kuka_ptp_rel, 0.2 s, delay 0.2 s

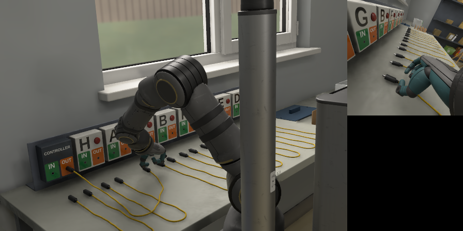R joints -41 27 -44 109 -36 44 141, 510 -105 28, 44 -11 -89, -25 -97 0, 11, tips 14 23 90, 14 56 92, 5 37 62. Torso joints 449. Base. Camera -376 628 487, 70 -67 -25, -70 -71 -6

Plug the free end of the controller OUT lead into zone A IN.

PTP_REL {A1 0.81, A2 2.20, A3 0.62, A4 -0.53, A5 0.65, A6 -1.37, A7 0.64}
GRIP(9.0)
SET_thumb({thumb_x -0.1, thumb_y 1.9, thumb_z 0.0})
SET_index({index_x 0.3, index_y -3.2, index_z 0.2})
